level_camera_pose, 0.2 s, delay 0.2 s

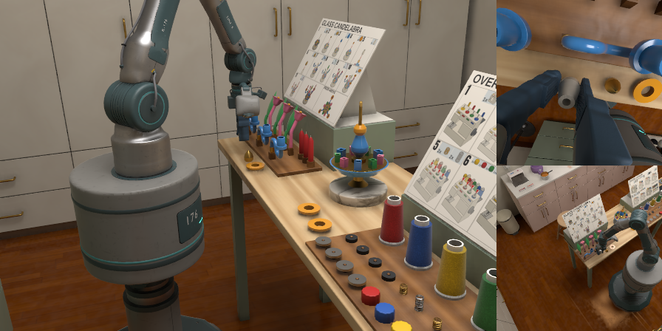R -38 510 1588, -1 100 0, 16 0 -99, 28. Base. Camera 1330, -2 36 93, 100 5 0
R491628647499600500516500401028 B500500500

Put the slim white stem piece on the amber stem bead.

R499610627500600501510502400020
